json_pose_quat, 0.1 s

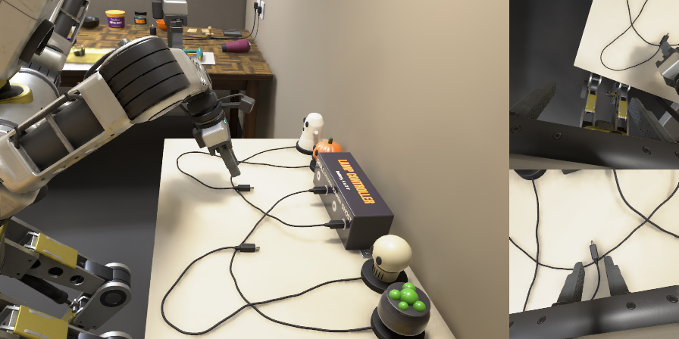R 464 -30 65, 42 -6 -91, -14 -99 0, 31. L 364 175 256, 0 0 -100, 0 -100 0, 110. Base. Camera 273 -756 519, 27 81 -52, 96 -27 7
{"right": {"position": [0.464, -0.030, 0.065], "rotation": [0.016, 0.974, -0.068, 0.216], "gripper": 0.031}, "left": {"position": [0.364, 0.175, 0.256], "rotation": [0.000, 1.000, 0.000, 0.001], "gripper": 0.110}, "base": [0.000, 0.000, 0.000]}

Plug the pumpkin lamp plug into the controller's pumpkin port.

{"right": {"position": [0.471, -0.031, 0.051], "rotation": [0.017, 0.974, -0.072, 0.216]}}
